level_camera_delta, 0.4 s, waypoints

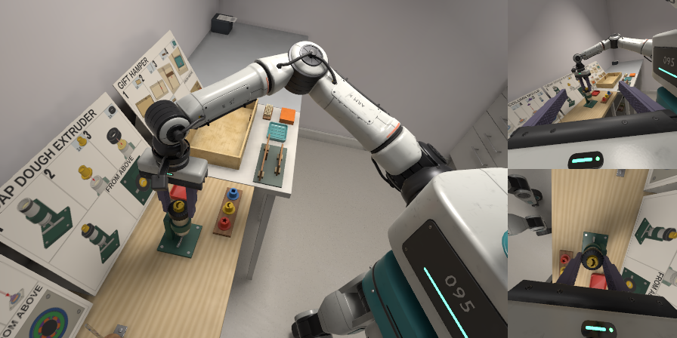R -112 574 388, 0 100 0, -98 0 18, 50. L 153 373 1, -40 7 91, 91 10 39, 128. Base. Camera 721, 9 73 68, 99 -12 0

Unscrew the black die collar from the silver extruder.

R500499499500401500490 L500500500 B500500500
